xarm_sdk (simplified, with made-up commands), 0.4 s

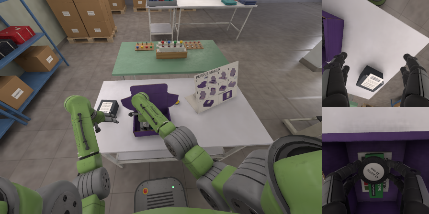R 519 51 42, 1 0 -100, 100 -1 1, 56, tips 19 -40 146, 18 32 146, -18 36 146, -18 -45 146. L 479 289 146, 17 -2 -99, -35 93 -7, 126, tips 18 74 147, 18 -74 147, -18 -74 147, -18 74 147. Base. Head -7 53. Camera 107 -8 770, 59 -7 -80, -12 -99 0
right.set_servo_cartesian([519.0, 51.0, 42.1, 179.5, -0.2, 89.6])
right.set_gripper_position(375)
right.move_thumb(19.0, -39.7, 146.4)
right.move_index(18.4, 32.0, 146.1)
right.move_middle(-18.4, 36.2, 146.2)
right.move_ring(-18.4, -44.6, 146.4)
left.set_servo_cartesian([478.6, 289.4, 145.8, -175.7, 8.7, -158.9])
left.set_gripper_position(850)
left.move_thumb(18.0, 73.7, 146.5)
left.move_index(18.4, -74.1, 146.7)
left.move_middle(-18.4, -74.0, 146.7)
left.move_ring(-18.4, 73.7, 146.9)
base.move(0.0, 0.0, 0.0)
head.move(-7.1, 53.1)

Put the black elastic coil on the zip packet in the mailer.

right.set_servo_cartesian([518.9, 49.7, 41.5, 179.5, -0.2, 89.6])
right.set_gripper_position(383)
right.move_thumb(19.2, -40.8, 146.4)
right.move_index(18.4, 33.1, 146.1)
right.move_middle(-18.4, 37.5, 146.4)
right.move_ring(-18.4, -45.8, 146.3)
left.set_servo_cartesian([478.7, 289.4, 145.7, -175.7, 8.7, -158.9])
left.set_gripper_position(849)
left.move_thumb(18.1, 73.6, 146.6)
left.move_index(18.4, -73.4, 146.6)
left.move_middle(-18.4, -73.5, 146.7)
left.move_ring(-18.4, 73.6, 146.9)
